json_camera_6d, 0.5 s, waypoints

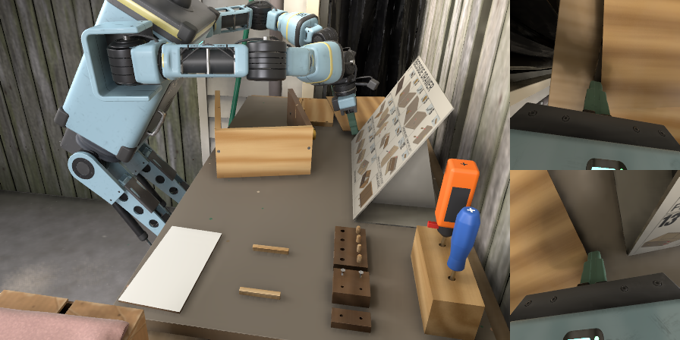R 306 -123 1329, 30 87 38, -19 45 -87, 0. L 304 -285 1628, 26 88 41, -18 46 -87, 0. Base. Camera 551, 0 -89 -46
{"right": {"position": [0.306, -0.123, 1.329], "rotation": [0.935, -0.187, -0.301, -0.191, 0.449, -0.873], "gripper": 0.000}, "left": {"position": [0.304, -0.285, 1.628], "rotation": [0.948, -0.156, -0.279, -0.181, 0.458, -0.871], "gripper": 0.000}, "base": [0.000, 0.000, 0.000]}

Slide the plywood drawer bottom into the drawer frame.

{"right": {"position": [0.300, -0.132, 1.330], "rotation": [0.951, -0.142, -0.275, -0.183, 0.457, -0.870], "gripper": 0.000}, "left": {"position": [0.303, -0.282, 1.628], "rotation": [0.947, -0.152, -0.282, -0.186, 0.453, -0.872], "gripper": 0.000}, "base": [0.000, 0.000, 0.000]}
